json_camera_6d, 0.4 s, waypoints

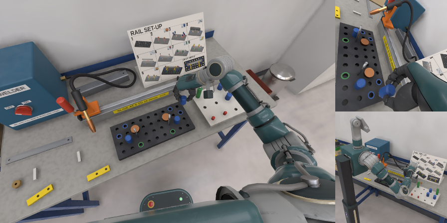R 73 -59 682, 2 51 86, -96 -24 16, 20, tips 15 30 124, 24 65 125, 5 65 125, -10 42 56, -22 42 51. Base. Head -9 59. Camera 701, 0 -51 -86
{"arm": {"position": [0.073, -0.059, 0.682], "rotation": [-0.287, 0.828, -0.482, -0.958, -0.239, 0.159], "gripper": 0.020, "thumb": [0.015, 0.030, 0.124], "index": [0.024, 0.065, 0.125], "middle": [0.005, 0.065, 0.125], "ring": [-0.010, 0.042, 0.056], "little": [-0.022, 0.042, 0.051]}, "base": [0.000, 0.000, 0.000], "head": [-0.150, 1.035]}

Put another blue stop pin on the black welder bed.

{"arm": {"position": [0.068, -0.023, 0.732], "rotation": [-0.285, 0.827, -0.484, -0.958, -0.239, 0.156], "gripper": 0.006, "thumb": [0.017, 0.055, 0.115], "index": [0.022, 0.053, 0.121], "middle": [0.005, 0.053, 0.120], "ring": [-0.011, 0.042, 0.056], "little": [-0.022, 0.042, 0.051]}, "base": [0.000, 0.000, 0.000], "head": [-0.150, 1.034]}
